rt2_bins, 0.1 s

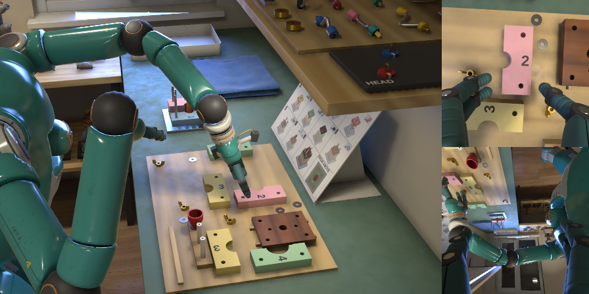R 302 -243 332, 8 76 -64, -100 10 -1, 126, tips 0 -75 146, 12 74 147, -12 74 147. L 600 -89 72, 33 -2 -94, -7 -100 0, 69, tips 0 44 146, 12 -43 147, -12 -43 146. Base. Camera 255 -1190 877, 22 83 -52, 97 -25 0

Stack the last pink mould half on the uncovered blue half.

0 128 128 128 128 128 128 0 128 128 128 128 128 128 128 128 128 128 128 128 128 129 128 114 128 128 128 128 128 128 128 128 128 128 128 128
